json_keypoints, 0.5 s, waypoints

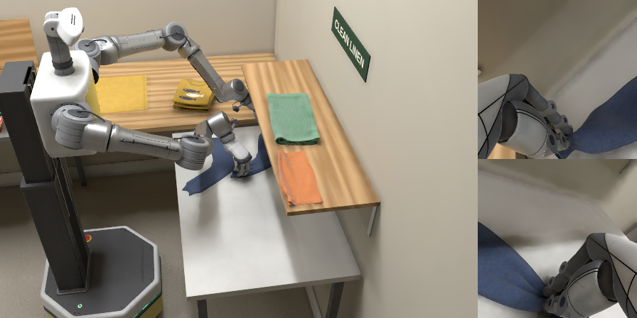R 666 -10 788, 2 -3 -100, 62 -79 3, 0, tips 17 39 135, 25 53 135, 7 56 137, -11 51 132. L 809 239 821, 17 -1 -99, -96 21 -17, 0, tips 17 -44 135, 28 -56 136, 6 -56 135, -11 -52 131. Base. Camera 411 -1580 2194, 11 76 -64, 99 -15 0
{"right": {"points": [663.3, -6.5, 907.6, 659.8, -1.7, 787.3, 672.1, -17.4, 788.0], "thumb": [16.6, 39.2, 135.5], "index": [25.3, 53.2, 135.4], "middle": [6.7, 55.5, 137.0], "ring": [-11.2, 50.9, 131.7]}, "left": {"points": [788.2, 239.3, 938.8, 799.3, 240.7, 818.9, 818.5, 236.4, 822.3], "thumb": [17.4, -44.1, 134.7], "index": [28.3, -56.0, 136.2], "middle": [6.0, -55.7, 135.4], "ring": [-11.2, -51.6, 131.5]}, "base": [0.0, 0.0, 0.000]}

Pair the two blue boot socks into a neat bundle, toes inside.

{"right": {"points": [647.9, -1.4, 941.3, 644.5, 3.1, 821.0, 656.8, -12.7, 821.8], "thumb": [19.3, 63.2, 126.9], "index": [22.2, 42.4, 131.0], "middle": [6.1, 47.3, 132.7], "ring": [-11.2, 50.8, 131.8]}, "left": {"points": [787.3, 239.4, 939.6, 798.6, 240.7, 819.7, 817.8, 236.5, 823.2], "thumb": [20.3, -69.4, 123.8], "index": [22.0, -40.9, 129.7], "middle": [6.3, -48.8, 132.0]}, "base": [0.0, -0.1, 0.000]}
